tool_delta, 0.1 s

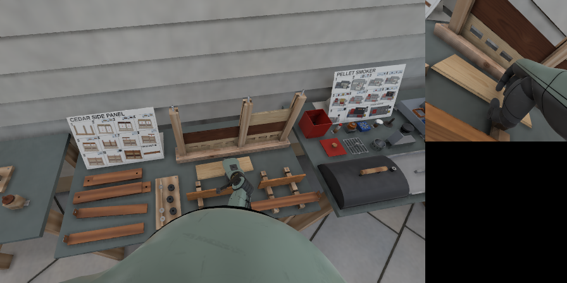R 75 985 501, -4 97 24, -16 -24 96, 10, tips 22 35 129, 24 77 131, 8 52 90, -13 48 80. Base. Head 10 55. Camera 1695, 0 81 58, 100 0 0

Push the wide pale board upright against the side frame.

R500497517500500500501t500499500i500500500m500500500r500500500 B500500500 E501500
